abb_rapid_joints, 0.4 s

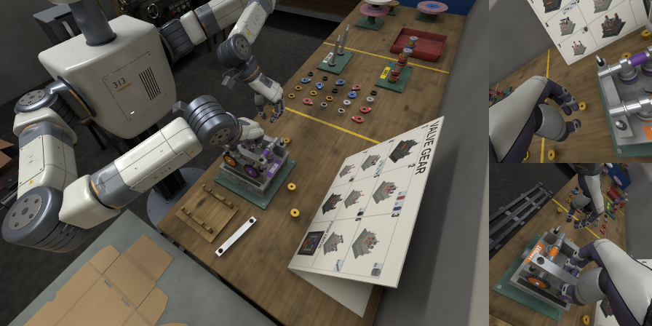R joints 91 26 -77 94 107 -70 -25, 496 26 173, 0 -1 -100, -5 100 -1, 13, tips 15 32 124, 24 61 125, 6 61 125, -10 43 56, -22 42 51. L joints 121 55 -113 135 67 -84 99, 458 211 136, 0 0 -100, -95 -32 0, 12, tips 15 -33 125, 24 -60 126, 7 -60 125, -10 -41 66, -21 -39 60. Torso joints 631. Camera 766 -271 657, -40 44 -80, 80 60 -6
T_ROB_R: MoveAbsJ [91.2,26.1,-76.7,94.3,107.1,-70.4,-25.2], vmax, fine, tool0;
T_ROB_R: g_MoveTo 13.4;
T_ROB_R: Set_thumb [15.0,32.5,124.1];
T_ROB_R: Set_index [23.6,60.8,125.2];
T_ROB_R: Set_middle [5.9,60.9,125.1];
T_ROB_R: Set_ring [-10.0,43.2,55.7];
T_ROB_R: Set_little [-21.8,41.8,51.3];
T_ROB_L: MoveAbsJ [120.8,54.9,-113.4,135.1,66.7,-84.1,99.3], vmax, fine, tool0;
T_ROB_L: g_MoveTo 12.4;
T_ROB_L: Set_thumb [14.7,-32.8,124.5];
T_ROB_L: Set_index [23.9,-60.1,125.6];
T_ROB_L: Set_middle [6.6,-60.4,125.2];
T_ROB_L: Set_ring [-9.6,-40.8,65.6];
T_ROB_L: Set_little [-20.9,-39.0,59.6];
Set_torso [631.3];

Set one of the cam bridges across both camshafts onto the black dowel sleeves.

T_ROB_R: MoveAbsJ [89.9,26.6,-76.2,94.1,107.7,-69.8,-26.1], vmax, fine, tool0;
T_ROB_R: g_MoveTo 0.0;
T_ROB_R: Set_thumb [16.1,46.1,119.7];
T_ROB_R: Set_index [22.5,53.8,123.1];
T_ROB_R: Set_middle [5.5,55.3,122.7];
T_ROB_R: Set_ring [-10.1,43.5,55.5];
T_ROB_R: Set_little [-21.4,41.8,51.2];
T_ROB_L: MoveAbsJ [120.8,55.0,-113.4,135.2,66.7,-84.1,99.3], vmax, fine, tool0;
T_ROB_L: g_MoveTo 13.0;
T_ROB_L: Set_thumb [14.7,-32.6,124.6];
T_ROB_L: Set_middle [6.6,-60.3,125.2];
T_ROB_L: Set_little [-21.1,-39.0,59.3];
